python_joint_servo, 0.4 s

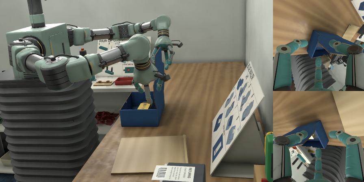R joints 84 48 -75 85 -101 97 -29, 555 -215 188, 2 50 -86, -81 -50 -31, 62, tips 0 -39 147, 33 19 146, -33 19 147. L joints 82 47 -71 81 -102 99 -37, 567 215 194, 2 -54 -84, 77 -53 36, 62, tips 0 39 147, 34 -19 147, -33 -19 147. Torso joints 345. Base. Camera 759 -1398 583, -20 93 -30, 98 18 -9
right.servo_j([1.463, 0.842, -1.303, 1.484, -1.769, 1.696, -0.510])
right.gripper.move(0.062)
right.move_thumb(0.000, -0.039, 0.147)
right.move_index(0.033, 0.019, 0.146)
right.move_middle(-0.033, 0.019, 0.147)
left.servo_j([1.431, 0.818, -1.237, 1.413, -1.772, 1.731, -0.640])
left.gripper.move(0.062)
left.move_thumb(0.000, 0.039, 0.147)
left.move_index(0.034, -0.019, 0.147)
left.move_middle(-0.033, -0.019, 0.147)
torso.move(0.345)
base.move(0.000, 0.000, 0.000)

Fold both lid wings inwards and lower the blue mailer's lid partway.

right.servo_j([1.436, 0.700, -1.283, 1.418, -1.768, 1.622, -0.497])
right.move_index(0.034, 0.019, 0.146)
right.move_middle(-0.034, 0.020, 0.147)
left.servo_j([1.408, 0.708, -1.232, 1.425, -1.809, 1.658, -0.508])
left.move_middle(-0.034, -0.020, 0.147)
